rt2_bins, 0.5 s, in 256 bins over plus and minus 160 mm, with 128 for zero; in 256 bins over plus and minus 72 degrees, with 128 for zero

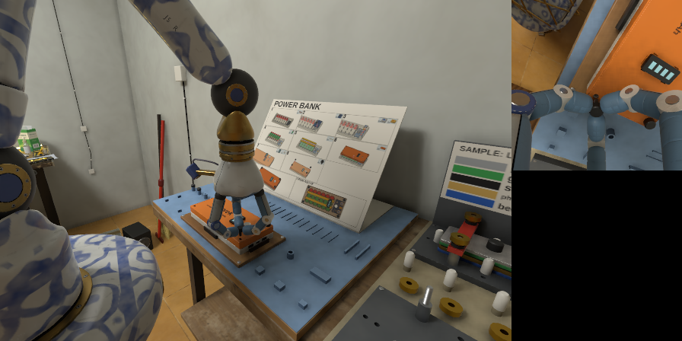R 377 12 917, 0 -1 -100, 98 17 0, 10, tips 0 -13 132, 11 6 132, -12 6 132. Base. Camera 197 -349 1184, 48 81 -33, 86 -51 -1

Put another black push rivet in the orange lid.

0 128 128 118 127 129 127 244 128 128 128 128 128 128 128 128 128 128 128 128
